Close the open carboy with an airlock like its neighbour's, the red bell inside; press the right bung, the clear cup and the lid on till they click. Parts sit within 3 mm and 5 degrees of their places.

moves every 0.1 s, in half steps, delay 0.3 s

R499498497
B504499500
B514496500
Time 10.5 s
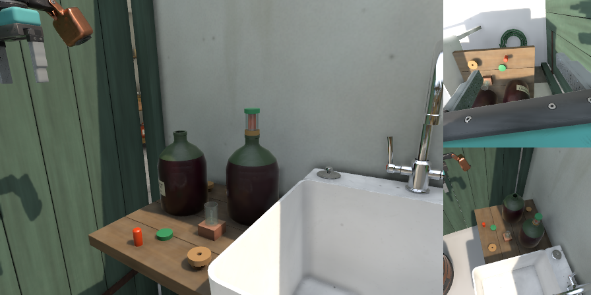C515 R400500395500600500410500543110

B527492500
B540488500
B550486499
B556484499
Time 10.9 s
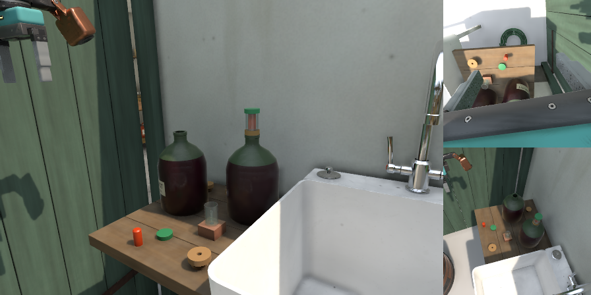C515 R401500396500600500410500543110

B559483499
B558483500
B553485500
B545487500
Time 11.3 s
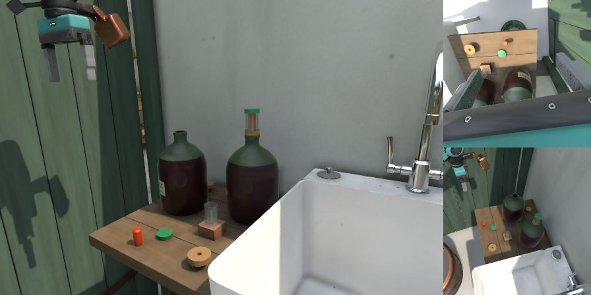C515 R416500412500600500410500544110

B535490499
B522494500
hold
hold
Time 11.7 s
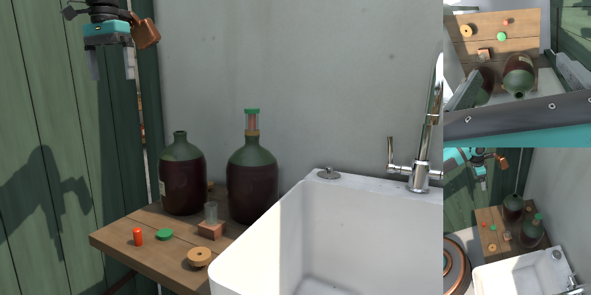C515 R432500430500600500410500544110

hold
hold
hold
hold
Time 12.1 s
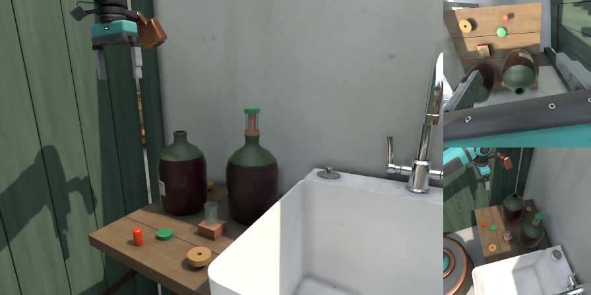C515 R435500434500600500410500544110

hold
R509508505500492500460
R518520512499484502460
R538536526496472503460
R554546535495464504478
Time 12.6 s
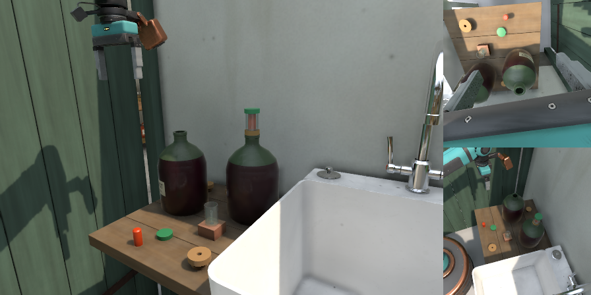C515 R435500434500600500410500544110

R567554544495458504500
R574558548494454503500
R578560548494454503500
R581560547495454502500
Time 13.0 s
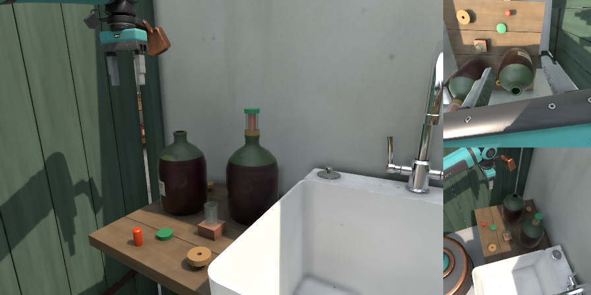C515 R441505438499600498405499531066

R580560549495454502500
R580560549495454502500
R580560549493452501500
R580560549493454501500
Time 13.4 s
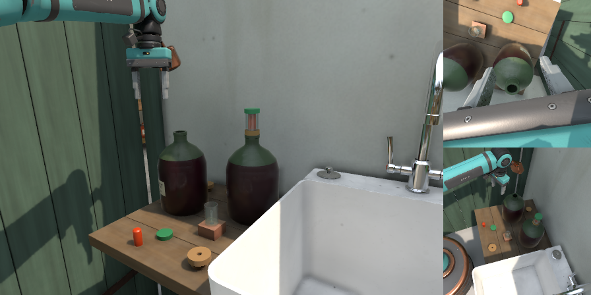C515 R453516446497600494400498505067

R580560549494454499500
R580562549494454499500
R582564550494454499500
R581564552494454499500
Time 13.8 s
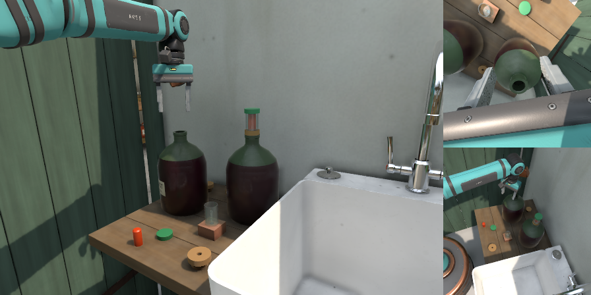C515 R467526455499599489403497478067

R580566554494454499500
R578568553495454497500
R575574555495452497500
R569578557495452497500
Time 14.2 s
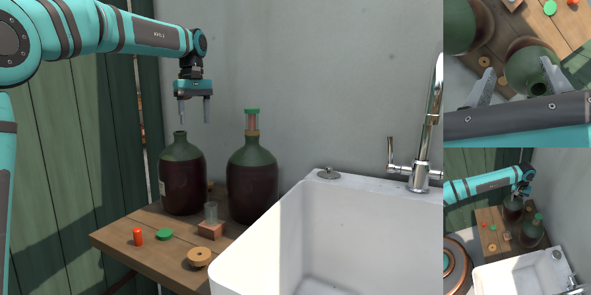C515 R481537463502599486412495453067

R560586556497454498500
R553592553498456499500
R540582543500464500500
R525564532500472500500
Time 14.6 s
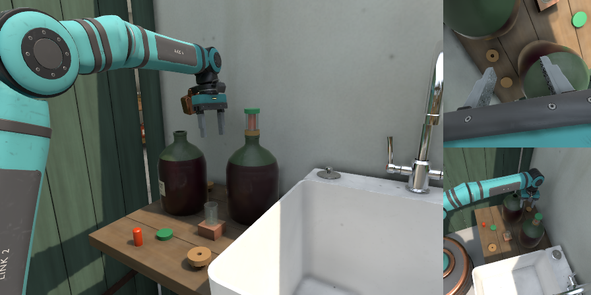C515 R494549473507598484428494431067

R513536518
R505516507
R502504501501498498500
hold
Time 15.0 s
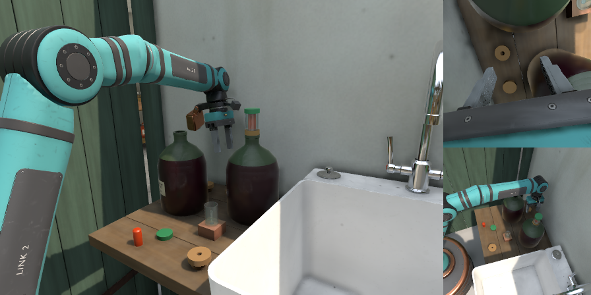C515 R501562480511598485444493418067

hold
hold
hold
R499496497
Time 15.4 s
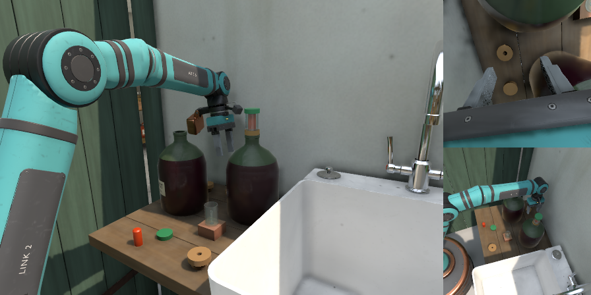C515 R502566482512598485448494415067

R497494496
hold
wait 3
R502516505500498500500
R505540512498492499500
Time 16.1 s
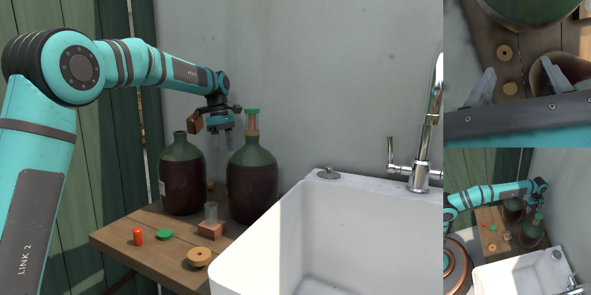C515 R502566482512598485448494415067

R510574526497482496500
R516600537495472493500
R514616540493468492500
R514620537494468490500
R510600524496476491500
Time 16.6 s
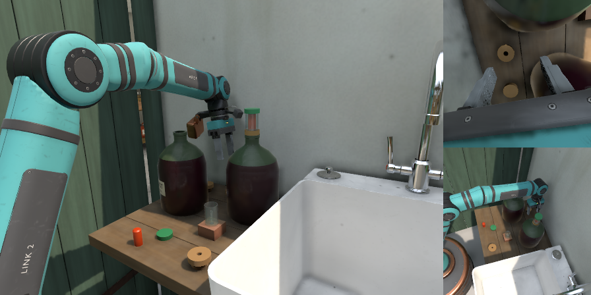C515 R503571484513598485451493413067

R509576509
R504542500499494497500
hold
hold
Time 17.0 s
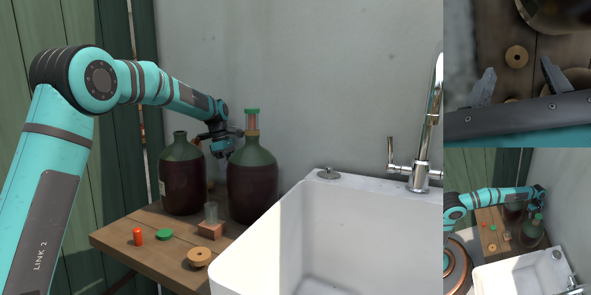C515 R505591490521597484467492406067

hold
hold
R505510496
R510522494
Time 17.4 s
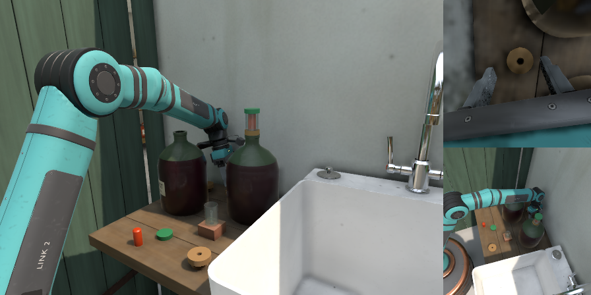C515 R506597490523596484469492405067

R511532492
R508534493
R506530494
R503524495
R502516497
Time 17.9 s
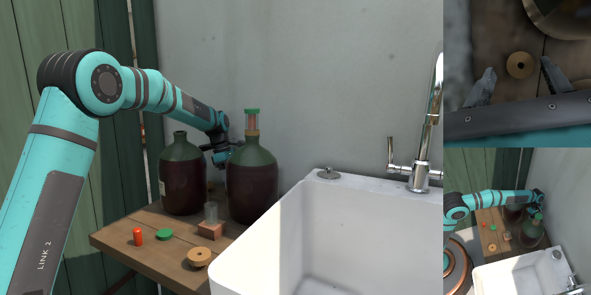C515 R507600490522596484469492405067

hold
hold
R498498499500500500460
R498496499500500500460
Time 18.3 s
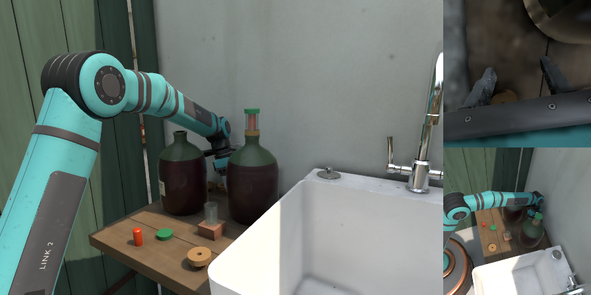C515 R508605489522596484469492405067

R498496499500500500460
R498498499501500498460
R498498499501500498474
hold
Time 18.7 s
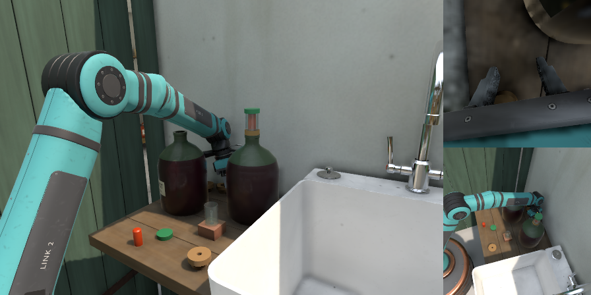C515 R508605489522596484469492405045

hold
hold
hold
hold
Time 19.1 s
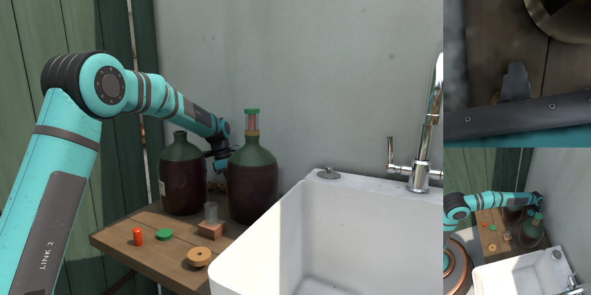C515 R508605489523596485469492405000

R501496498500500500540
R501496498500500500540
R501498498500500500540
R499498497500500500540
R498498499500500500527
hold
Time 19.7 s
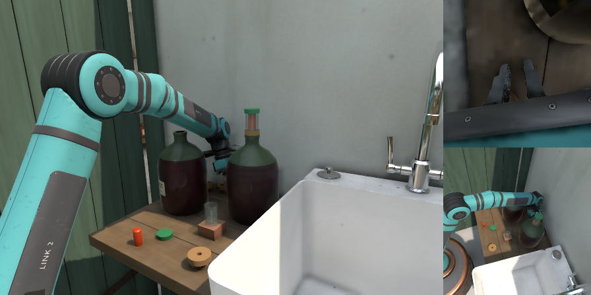C515 R508605489523596485469492405032

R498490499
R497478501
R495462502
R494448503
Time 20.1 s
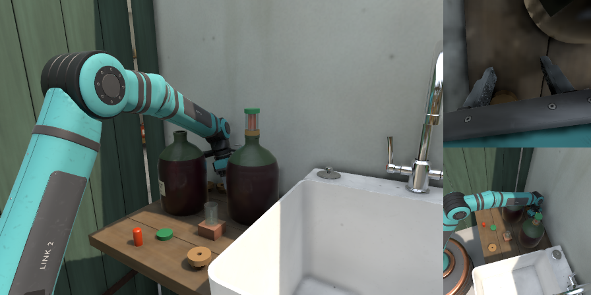C515 R508605489523596485469492405067

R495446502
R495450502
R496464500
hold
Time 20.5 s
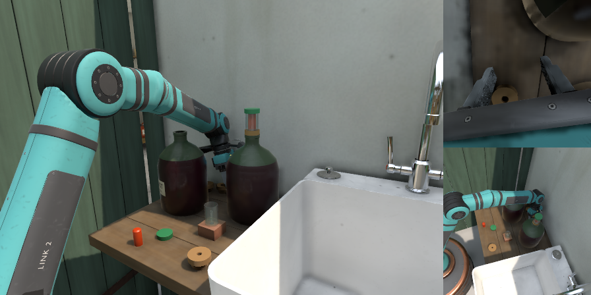C515 R507599490523596485469492405067

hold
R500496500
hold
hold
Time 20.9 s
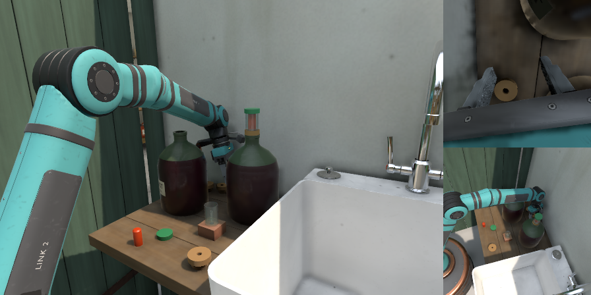C515 R507594490523596485469492405067

R487502511504498505500
R475508525508498511500
R460520544514496519500
R452530553517494523500
R457538545518494521500
R469540531515496515500
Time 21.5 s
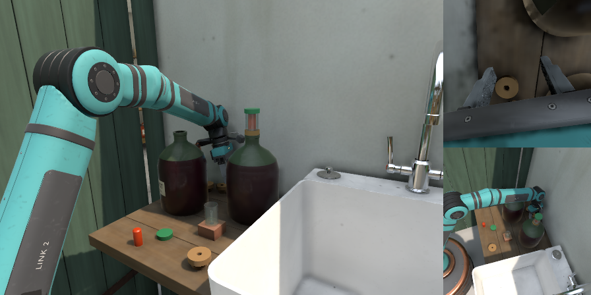C515 R505594492521597486470493405067

R485538515
R494534506
R498522499
R499510497
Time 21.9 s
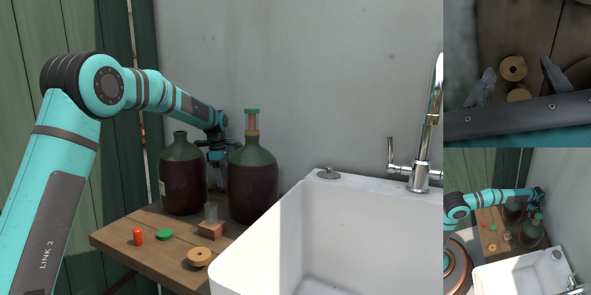C515 R499601499510599496473498404067

hold
R499498497500500500460
R500498500499500502460
R500498500499500502460
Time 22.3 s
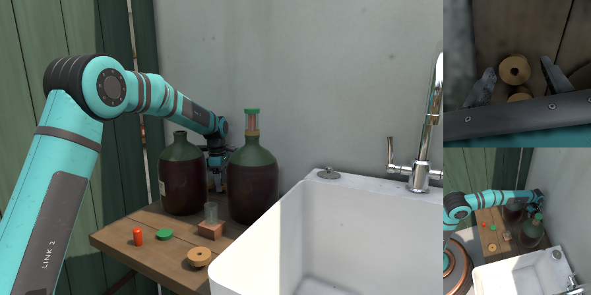C515 R498605500508600497473500404067

R500498500500500500490
R499498497500500500490
R499498497500500500490
hold
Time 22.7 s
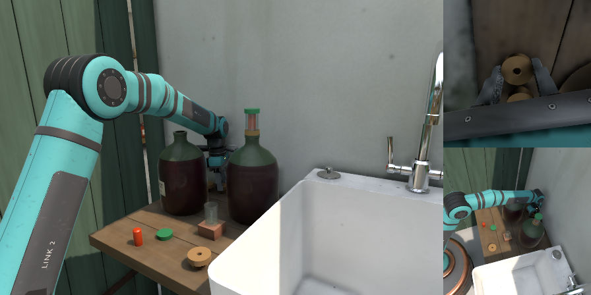C515 R498605500508600497473499404043

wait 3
R499480497500502500500
R501458494502506501500
R506426485503510504500
R512404475504514505500
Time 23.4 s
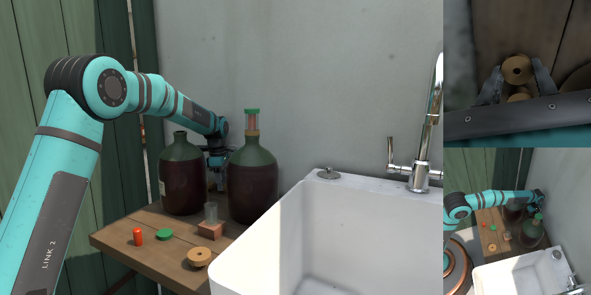C515 R498605500508600497473499404043

R512386466503518506500
R506376464502522505500
R494372469501526503500
R483370472499532502500
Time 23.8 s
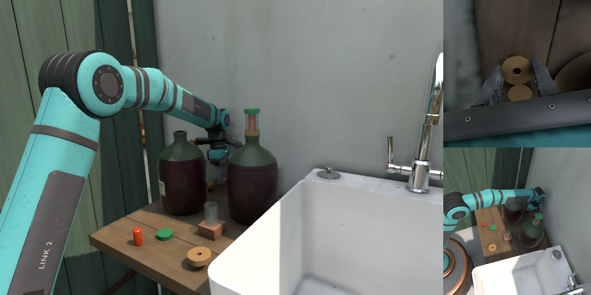C515 R499596498506600498469500405043

R472372473498534499500
R463374472498536499500
R455376470499538497500
R447380468499538497500
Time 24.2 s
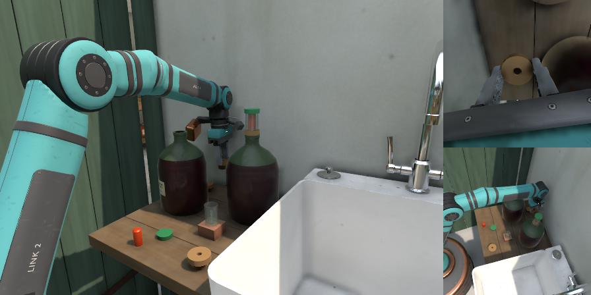C515 R499575493503600498455500410043

R440384464497540496500
R433390460497540498500
R424398455497540498500
R416406453498540499500
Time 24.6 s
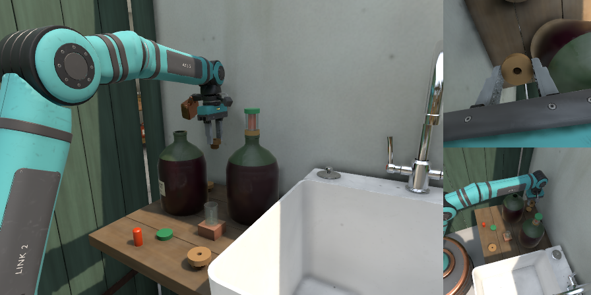C515 R492555489504600497437500422043

R410420448498540499500
R410436448498540499500
R424460455498534499500
R447480468498524499500
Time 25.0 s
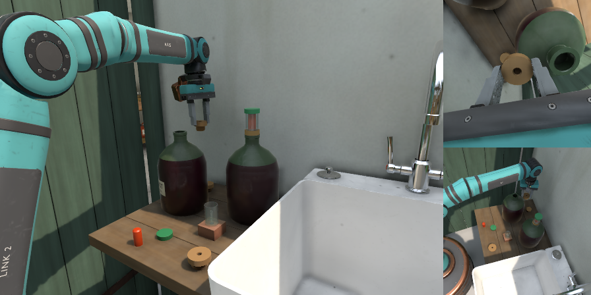C515 R480538482504600494421500439043

R470494483498514499500
hold
hold
R499498497
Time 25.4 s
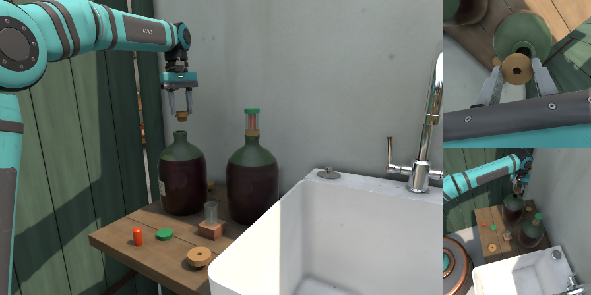C515 R467530475504600492410500456043

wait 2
R499512497502500501500
R499524497
R499536497
R499536497
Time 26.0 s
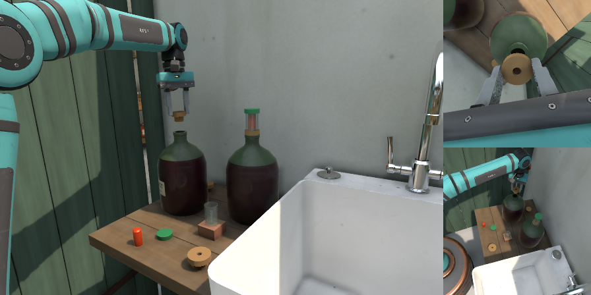C515 R465530474504600492409500459043

R499532497
R499526497
R501522498
R501524498
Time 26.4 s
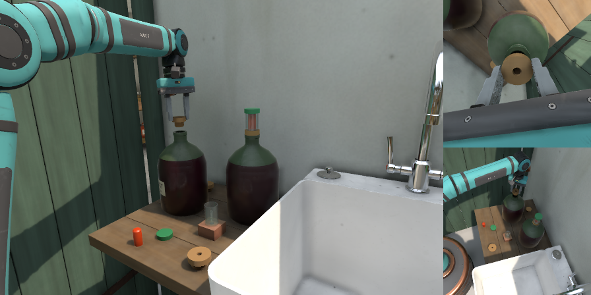C515 R465535474504600492409500459043

R501524498
R499524497
R499516497
hold
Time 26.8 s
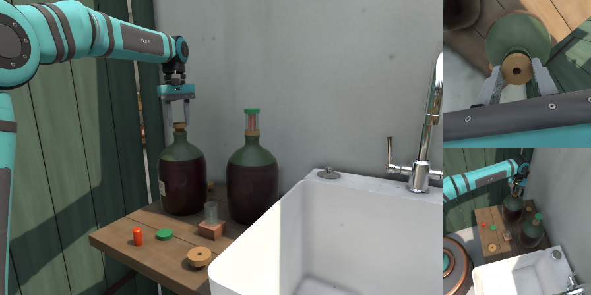C515 R465540474504600492409500459043

hold
R500510500
R502518501
R503526504
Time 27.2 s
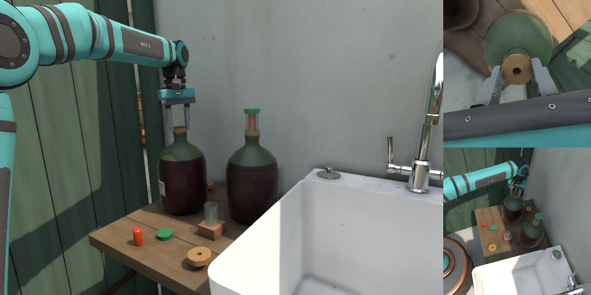C515 R465542474504600492409500459043

R503534504
R503540504
R503546504
R503544504
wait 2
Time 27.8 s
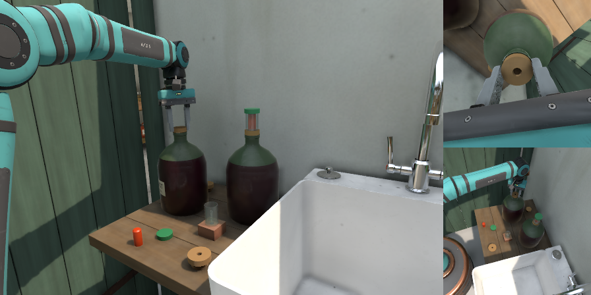C515 R465543474504600493409500459043

R502518501
R501502498500500500510
R499498497
hold
hold
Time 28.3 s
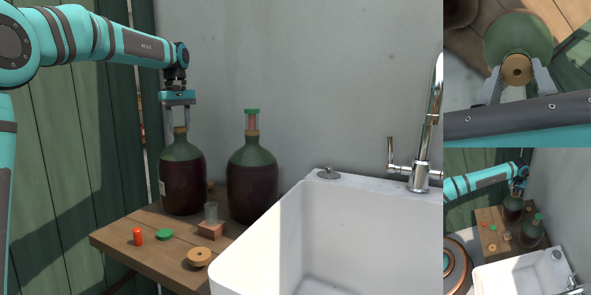C515 R465544474503600492409500459042

R498488495
R501482498506500501500
R500470500511500504500
R499466497513500505500
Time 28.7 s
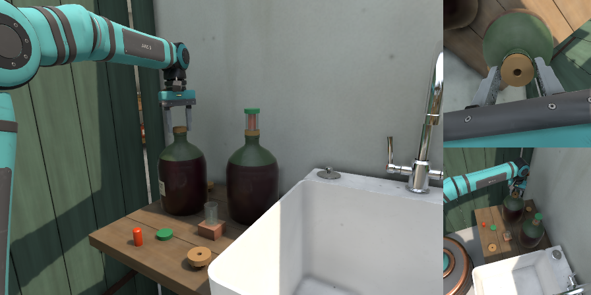C515 R465544474503600492409500459052

R499470497510500506500
R498480499507500504500
hold
hold
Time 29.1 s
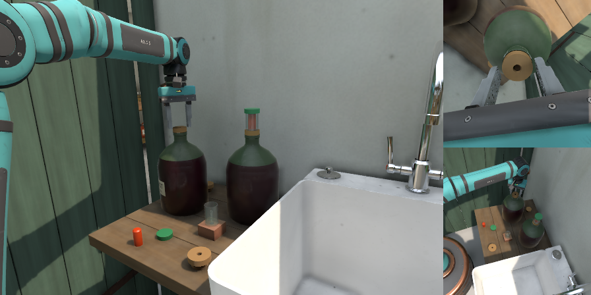C515 R465540474501600498409500459052

R499498497500500500467
hold
hold
hold
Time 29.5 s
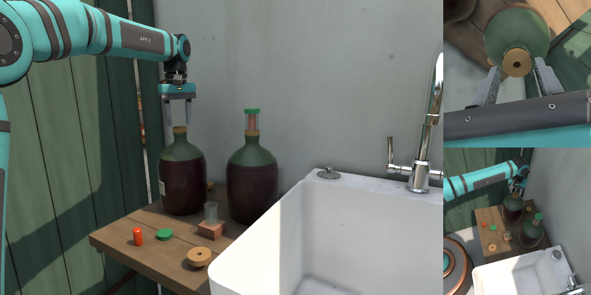C515 R465538474500600500409500459050

hold
R499504497
R499512497
R500518500
R502522501
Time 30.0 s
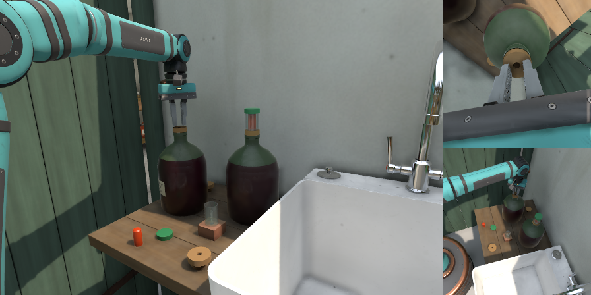C515 R465538474500600500409500459019

R501526503
R503534504
R502540505
R502546505
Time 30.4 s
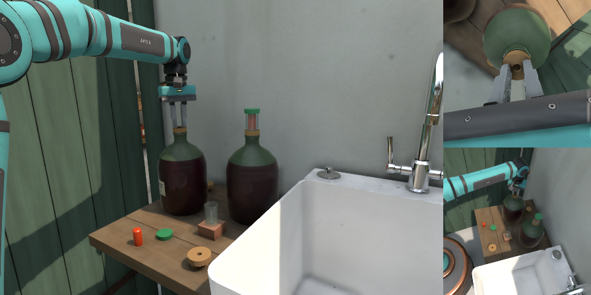C515 R465540474500600500409500459019

R502548505
hold
hold
R501530503
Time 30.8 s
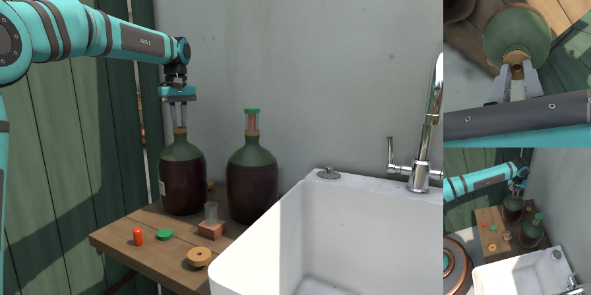C515 R465540474500600500409500459019

R502516501
R500502500
R499490497502502501540
R502480488506508501540
R508474470510516503531
R516480443516526504500
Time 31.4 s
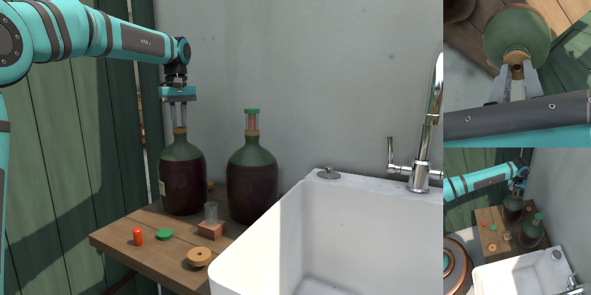C515 R465540474500600499409500459019

R524500424519532506500
R532526415522536505500
R533546416522538505500
R536560419523538504500
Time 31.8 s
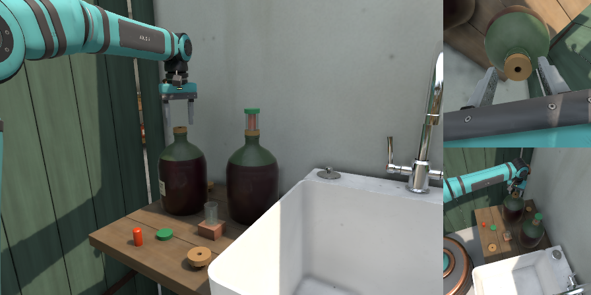C515 R466538471498600504406500466061

R537566422524538502500
R538570423522538501500
R540570424523538499500
R542574425522538498500
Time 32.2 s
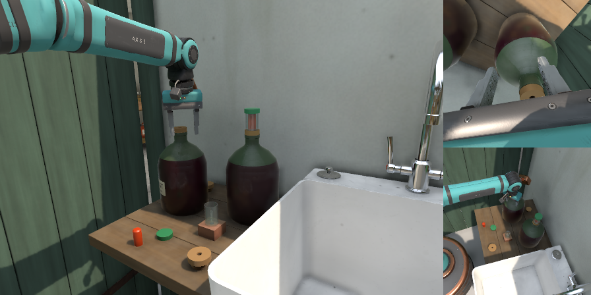C515 R471543459497599516401500484061

R542574425523538497500
R541576427524538495500
R540580428522538494500
R540582433520536493500
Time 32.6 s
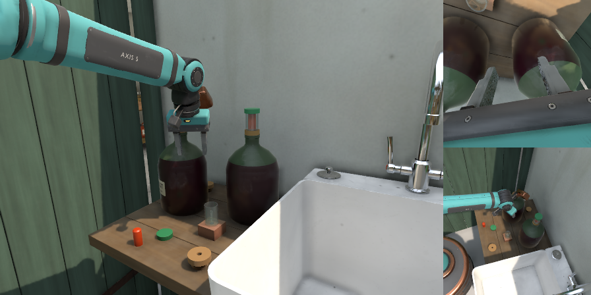C515 R478556445502595531400499509061

R538584441518534492500
R530574459516528493500
R520560477510520494500
R509536491506510497500
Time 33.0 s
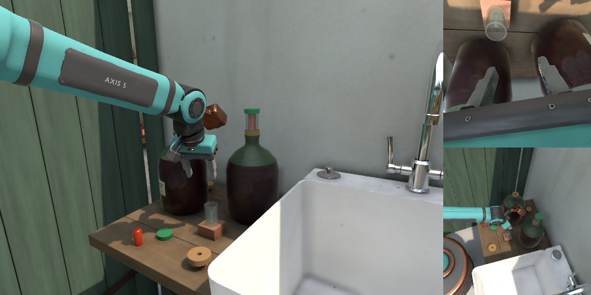C515 R485570433512590541405499530061

hold
hold
hold
hold
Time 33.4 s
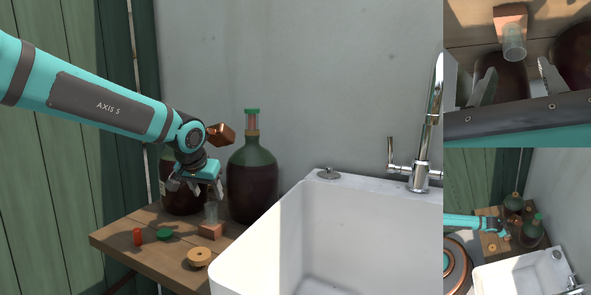C515 R489581428521587545410499543061

R501514503
R503530506498502499500
R504540509
R504542509
R504538509
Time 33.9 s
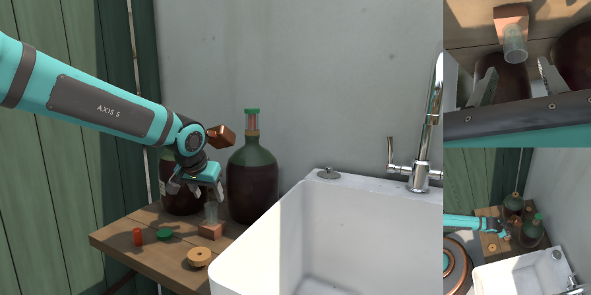C515 R490582428521586546410500543061

R503532506
R502522505
hold
hold
